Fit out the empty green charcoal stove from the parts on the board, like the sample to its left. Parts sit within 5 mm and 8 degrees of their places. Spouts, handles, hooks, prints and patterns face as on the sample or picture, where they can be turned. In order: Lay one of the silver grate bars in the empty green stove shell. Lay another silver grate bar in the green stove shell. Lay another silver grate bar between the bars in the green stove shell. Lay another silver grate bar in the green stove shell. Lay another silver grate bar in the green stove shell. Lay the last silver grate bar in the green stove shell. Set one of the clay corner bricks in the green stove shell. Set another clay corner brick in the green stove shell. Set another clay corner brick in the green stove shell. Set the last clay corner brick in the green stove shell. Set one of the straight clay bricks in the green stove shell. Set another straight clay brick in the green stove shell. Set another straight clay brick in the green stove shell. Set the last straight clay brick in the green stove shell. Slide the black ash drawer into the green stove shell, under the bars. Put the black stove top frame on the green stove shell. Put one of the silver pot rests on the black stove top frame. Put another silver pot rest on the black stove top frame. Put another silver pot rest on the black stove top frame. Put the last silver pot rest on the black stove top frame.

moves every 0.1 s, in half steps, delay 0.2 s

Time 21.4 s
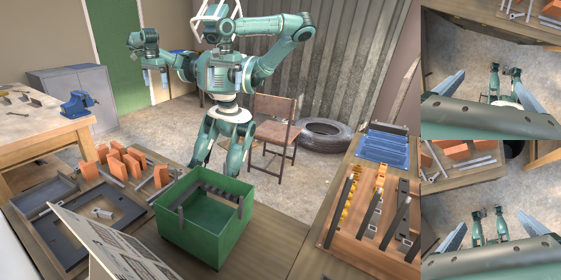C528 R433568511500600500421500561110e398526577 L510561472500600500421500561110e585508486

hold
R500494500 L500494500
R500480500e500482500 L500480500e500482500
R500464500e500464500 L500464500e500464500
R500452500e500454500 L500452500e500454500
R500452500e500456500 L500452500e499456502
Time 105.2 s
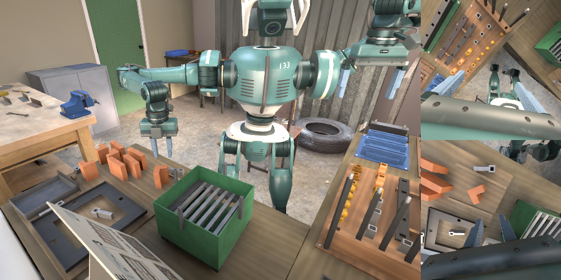C528 R454602409500600498600500499035e417549476 L598547393500600500401500515110e657495440

R478542518502494501500
R488526510
R496514503500498500500
R500506500
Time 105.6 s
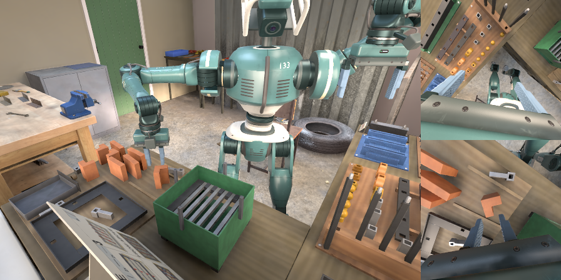C528 R446614416500600500600500507035e416550485 L598547393500600500401500515110e657495440

hold
hold
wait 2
R500514500
R499532502
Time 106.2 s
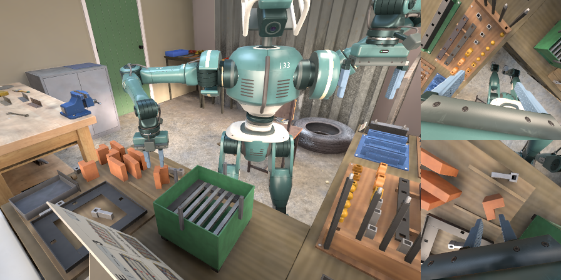C528 R445616416500600500600500508035e416550485 L598547393500600500401500515110e657495440

R499542502
R500542500
R500532500
R500518500
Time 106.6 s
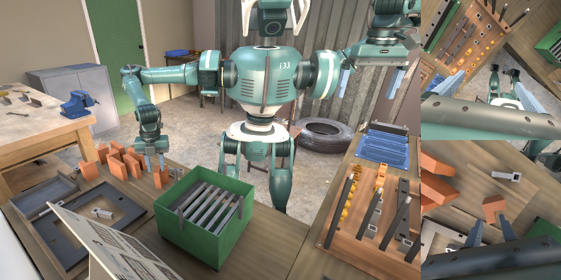C528 R445622416500600500600500508035e416551484 L598547393500600500401500515110e657495440

hold
hold
R499500502500500500465
hold
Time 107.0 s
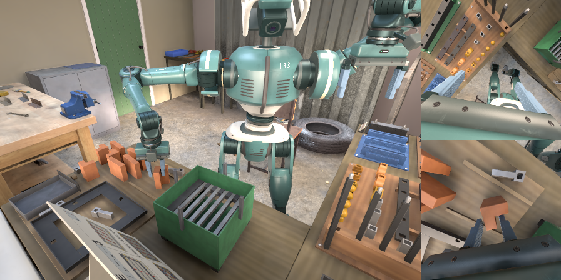C528 R445626416500600500600500508035e416552483 L598547393500600500401500515110e657495440

hold
hold
hold
hold
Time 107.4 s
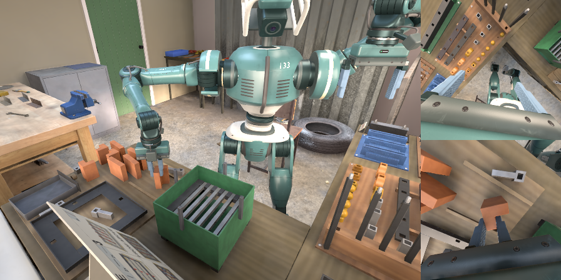C528 R445626416500600500600500508022e416552483 L598547393500600500401500515110e657495440

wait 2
R500486500
R500466500
R499434497
R501408498
R504394497500502500500
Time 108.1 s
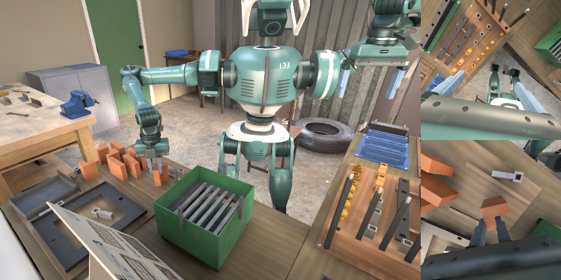C528 R445622416500600500600500508022e416551484 L598547393500600500401500515110e657495440

R510392494502504501500
R525396481502514501500
R543406467500524500500e500484440 Le498500499
R558414459500530500500
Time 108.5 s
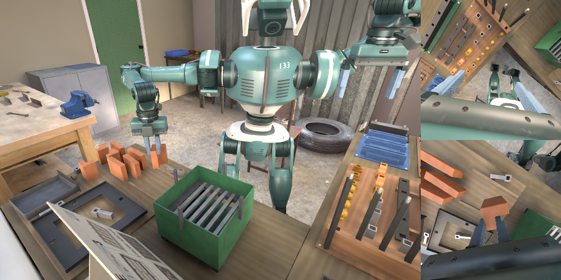C528 R446599416500600500600500505022e416549485 L598547393500600500401500515110e657495440

R564418456500532500500
R569434454500536500500
R571448450500538500500
R574470449500538500500
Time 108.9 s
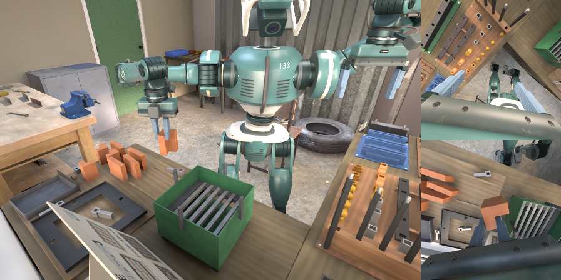C528 R459581407500600500599500483022e417545470 L598547393500600500401500515110e657495440

R573484451500538500500e532476420
R566498457500536500500
R556504463500530500500
R540528473499520497500
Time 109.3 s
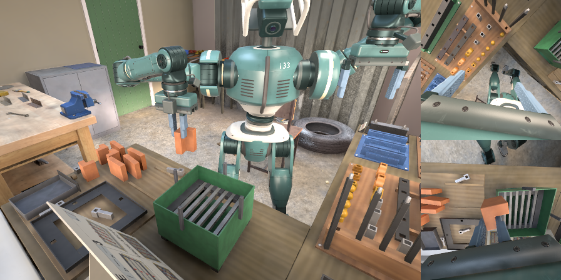C528 R474576397499600500590501457022e423541451 L598547393500600500401500515110e657495440

R523548485498512499500
R510554494500506500500
R503544499
R500528500
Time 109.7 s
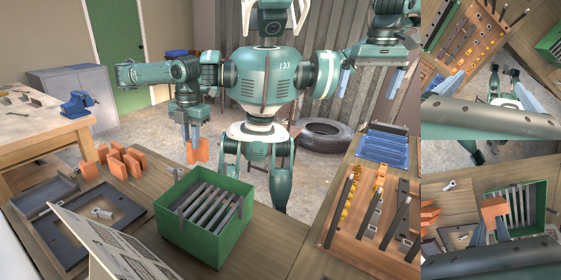C528 R481583391499600500583500445022e428541443 L598547393500600500401500515110e657495440

R499516502
hold
R500500500
hold
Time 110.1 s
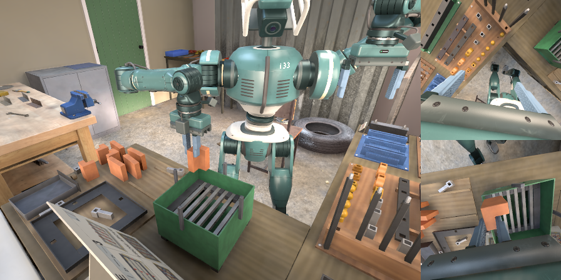C528 R482589391500600500583500445022e427544443 L598547393500600500401500515110e657495440

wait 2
R501508503
R502522505501500498500
R500542504
R501556503
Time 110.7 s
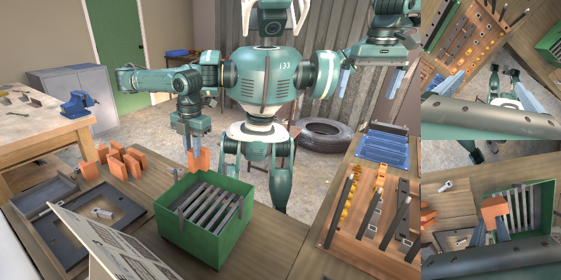C528 R482590392500600500583500445022e427544443 L598547393500600500401500515110e657495440

R500556500
R500548500
R500532504
R498520508
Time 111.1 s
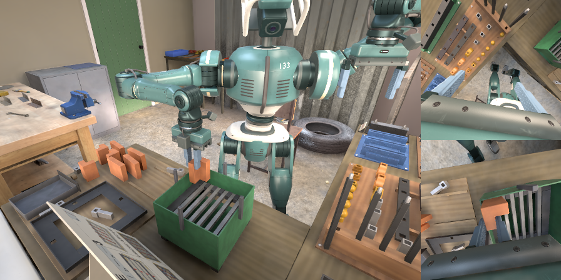C528 R482601392500600500583500445022e427549443 L598547393500600500401500515110e657495440

R499512506
R500508504500500500510
R501504503500500500507
hold
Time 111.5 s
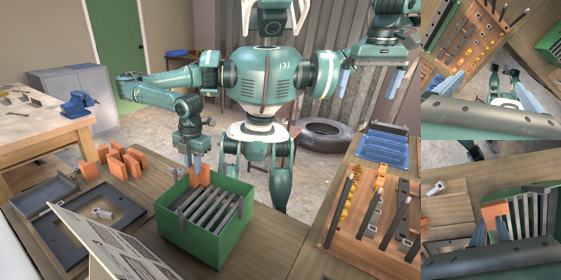C528 R481606393500600500583500445022e426551444 L598547393500600500401500515110e657495440

R500500500
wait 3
R500484500
R500468500e498482499
R497444501e498470504
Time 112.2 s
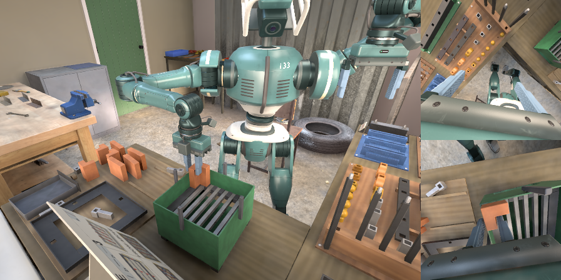C528 R481606393500600500583500445029e426551444 L598547393500600500401500515110e657495440

R492432503
R471440510500502500500
R445464522500504500507
R418488531500504500500
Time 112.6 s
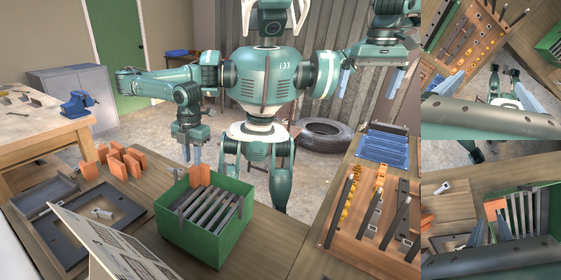C528 R481595393500600500583500445029e426546445 L598547393500600500401500515110e657495440

R404502537500504500500
R398512539500506500500
R398518539500506500500
R398522539502506501500
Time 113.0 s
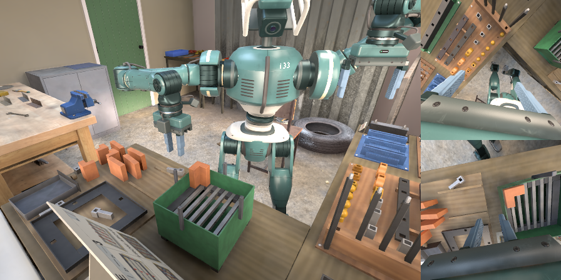C528 R465591399500600500582499442036e420546459 L598547393500600500401500515110e657495440

R398524539501506503500
R398526539499506502500
R398526539500506500500
R399526537
